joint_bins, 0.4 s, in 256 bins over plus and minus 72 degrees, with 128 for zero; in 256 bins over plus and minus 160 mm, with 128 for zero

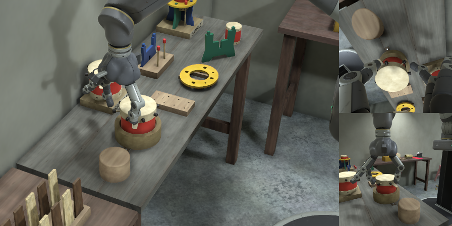R joints -7 51 1 78 -17 60 21, 710 88 118, 0 0 -100, 88 -48 0, 79, tips 0 -52 176, 30 123 159, 0 50 178, -30 125 157. Torso joints 686. Camera 208 1260 1021, 24 -78 -58, -95 -32 3

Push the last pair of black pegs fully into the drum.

128 129 128 128 128 127 128 131 128 129 128 128 128 128 128 126 128 128 128 128 128
